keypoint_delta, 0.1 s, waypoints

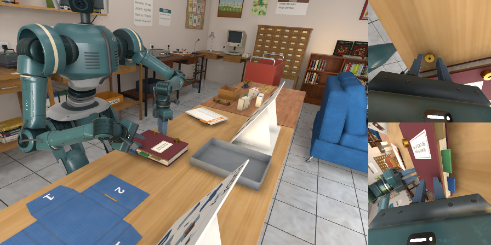R -145 435 789, 42 56 71, -29 83 -48, 19. L -70 467 961, 0 100 1, 51 1 -86, 36. Base. Camera 493, 3 40 92, 100 -8 0

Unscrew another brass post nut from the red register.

R500503500501498502498505497 L501475500470500491527500507 B500500500
